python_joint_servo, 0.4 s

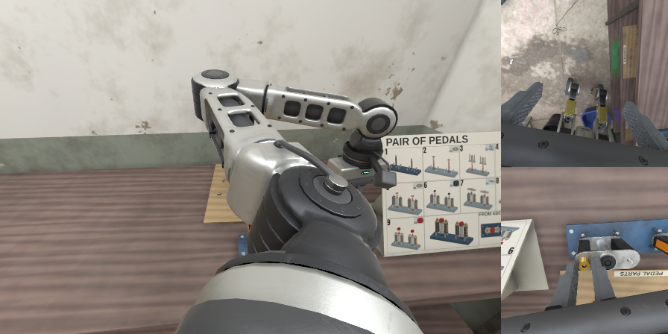R joints 106 46 78 130 81 84 63, -52 -487 136, 0 0 -100, 86 50 0, 19. L joints 136 21 -114 76 -48 97 -131, 452 109 357, 0 0 -100, 0 -100 0, 110. Torso joints 413. Base. Head -74 32. Camera 64 -86 459, 23 -82 -52, -96 -27 0
right.servo_j([1.843, 0.809, 1.353, 2.265, 1.418, 1.466, 1.098])
right.gripper.move(0.019)
left.servo_j([2.379, 0.366, -1.984, 1.326, -0.836, 1.694, -2.294])
left.gripper.move(0.110)
torso.move(0.413)
base.move(0.000, 0.000, 0.000)
head.move(-1.299, 0.550)

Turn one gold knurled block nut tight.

right.servo_j([1.912, 0.800, 1.328, 2.263, 1.393, 1.420, 0.223])
head.move(-1.297, 0.550)
